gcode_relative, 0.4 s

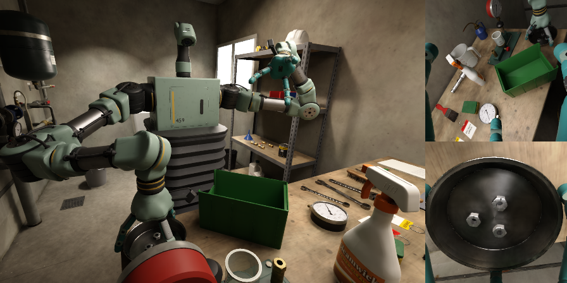R 455 -219 931, 0 0 -100, 74 -67 0, 142, tips 0 -87 143, 73 42 145, -73 42 145. L 362 204 1314, 58 -65 -48, -73 -68 3, 142, tips 0 82 147, 71 -41 147, -71 -41 147. Camera 857 -271 1317, -85 43 -30, 44 90 3

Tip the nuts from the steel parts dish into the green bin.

T1 G91 G1 X0.0 Y-0.4 Z-0.2 A0.0 B0.0 C0.0 S53.9
T1 M100 (thumb) 0.0 39.1 8.1
T1 M100 (index) -50.8 -29.5 3.2
T1 M100 (middle) 51.1 -29.4 3.1
